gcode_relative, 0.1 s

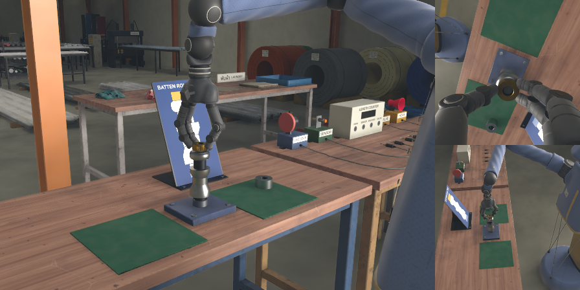R 757 -134 207, 0 0 -100, 100 9 0, 33, tips 0 -29 176, 15 26 177, -15 27 178. Base. Camera -11 777 508, 59 -76 -25, -79 -61 1

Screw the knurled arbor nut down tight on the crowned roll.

G91 G1 X0.0 Y0.0 Z0.0 A0.0 B-0.2 C1.1 S17.6
M100 (thumb) 0.0 -4.4 2.1
M100 (index) 0.0 2.3 0.8
M100 (middle) 0.0 2.5 0.9
